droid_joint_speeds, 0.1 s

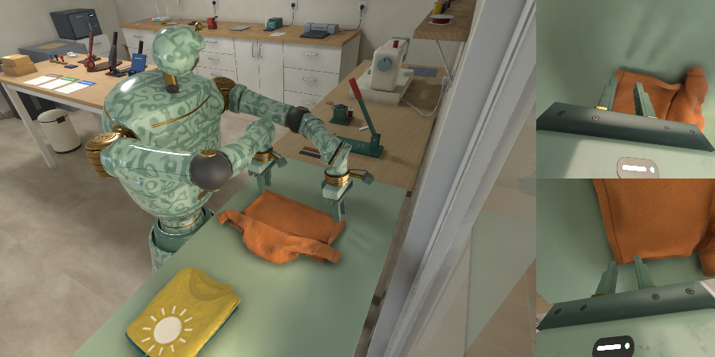R joints 109 -2 -99 103 -117 95 76, 379 86 847, 1 2 -100, 1 -100 -2, 30. L joints 92 11 -72 65 102 -112 -96, 655 70 848, 16 -1 -99, -5 -100 0, 30. Torso joints 204. Base. Camera 835 -614 1492, -43 68 -59, 86 51 -4

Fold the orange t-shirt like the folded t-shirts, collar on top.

[-0.19, 0.02, -0.17, -0.01, -0.16, -0.16, 0.07, 0.72, -0.16, -0.06, -0.02, -0.12, -0.25, 0.22, -0.16, 0.73, 0.000, 0.000, 0.000, 0.00]
